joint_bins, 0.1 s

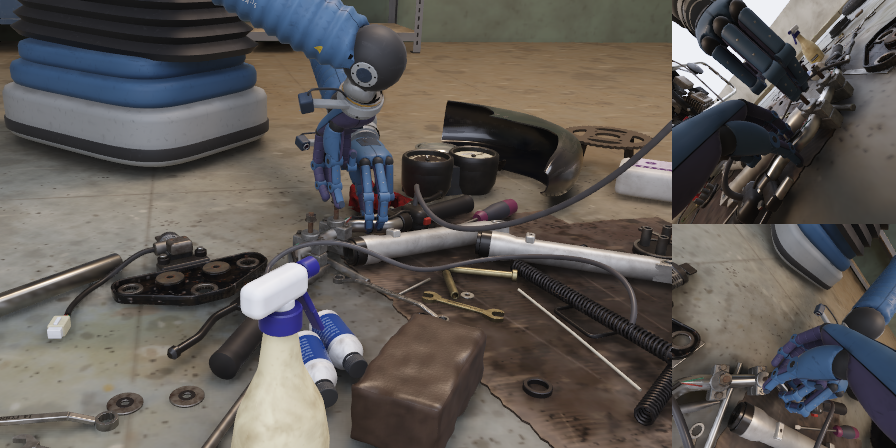R joints 67 28 -70 51 88 -83 -129, 755 -288 96, 5 -5 -100, -81 58 -7, 24, tips 16 21 144, 23 60 142, 6 60 142, -9 31 71. L joints 49 -4 -55 43 -5 0 27, 780 -218 33, 33 -30 -90, -66 60 -44, 18, tips 14 -26 144, 23 -59 143, 6 -59 142, -9 -36 58. Torso joints 74. Camera 1291 -1134 442, -50 79 -37, 84 54 3

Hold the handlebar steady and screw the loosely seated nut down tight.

128 128 128 128 128 128 128 45 128 128 128 128 128 128 128 128 128 128 128 128 128 128 128 128 128 128 128 7 128 129 128 128 128 128 128 127 129 128 128 128 128
